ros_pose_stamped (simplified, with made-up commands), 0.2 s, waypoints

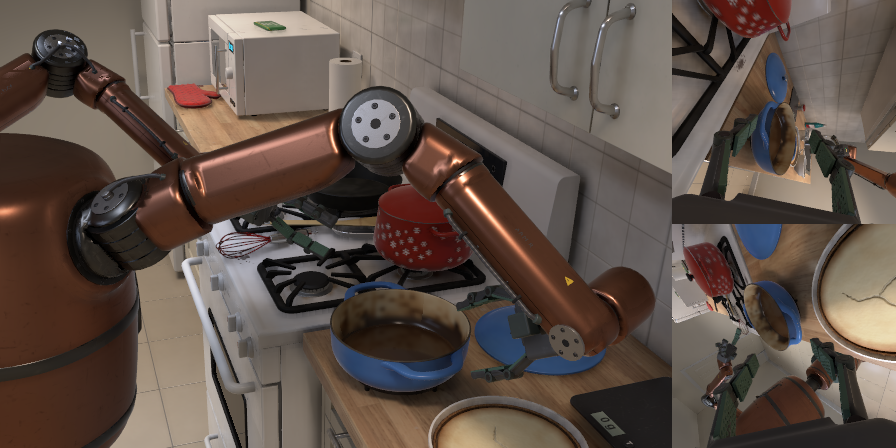R 272 -686 1112, 36 72 -59, -44 -43 -79, 90. L 523 -300 1096, 6 -93 -35, -36 -35 86, 90. Camera -757 -950 1758, 82 40 -41, 44 -90 1
right_pose: {position: {x: 0.2722, y: -0.6862, z: 1.1125}, orientation: {x: -0.844, y: 0.290, z: -0.061, w: 0.446}}
right_gripper: {position: 0.0902}
left_pose: {position: {x: 0.5235, y: -0.3003, z: 1.0958}, orientation: {x: 0.812, y: -0.134, z: 0.128, w: 0.554}}
left_gripper: {position: 0.0898}

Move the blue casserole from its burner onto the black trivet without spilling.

right_pose: {position: {x: 0.2727, y: -0.6871, z: 1.1121}, orientation: {x: -0.844, y: 0.290, z: -0.061, w: 0.447}}
left_pose: {position: {x: 0.5236, y: -0.3008, z: 1.0956}, orientation: {x: 0.812, y: -0.134, z: 0.128, w: 0.554}}
